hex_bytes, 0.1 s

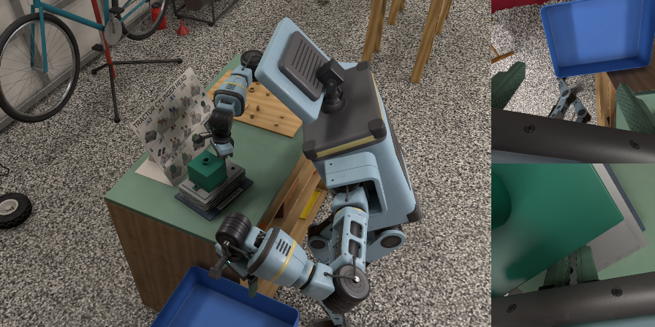R -140 1298 1307, -8 99 -9, -43 4 90, 9. L -62 1142 713, 0 100 0, -66 0 75, 110. Base. Camera 1399, -3 70 71, 100 4 0

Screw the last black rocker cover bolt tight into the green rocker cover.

80080080080A80480DFFF800800800800800800000800800800
